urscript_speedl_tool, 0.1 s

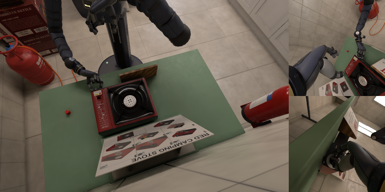R -292 854 400, 29 26 -92, 95 0 30, 21, tips 15 29 124, 23 65 125, 6 65 125, -10 40 66, -21 39 59. L -159 469 487, 1 91 -42, 100 0 3, 60, tips 15 -9 124, 24 -84 125, 6 -85 125, -10 -40 66, -21 -39 60. Base. Camera 902, 1 92 38, 100 -1 0

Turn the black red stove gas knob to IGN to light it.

speedl(in_tool([0.000, 0.000, 0.000, 0.00, 0.00, 0.00]), a=5) # right
rq_move(218) # right
set_thumb([0.000, 0.000, 0.000]) # right
set_index([0.000, 0.000, 0.000]) # right
set_middle([0.000, 0.000, 0.000]) # right
set_ring([0.000, 0.000, 0.000]) # right
set_little([0.000, 0.000, 0.000]) # right
speedl(in_tool([0.000, 0.000, 0.000, 0.00, 0.00, 0.00]), a=5) # left
rq_move(95) # left
set_thumb([0.000, 0.000, 0.000]) # left
set_index([0.000, 0.000, 0.000]) # left
set_middle([0.000, 0.000, 0.000]) # left
set_ring([0.000, 0.000, 0.000]) # left
set_little([0.000, 0.000, 0.000]) # left
set_base([0.000, 0.000, 0.00])
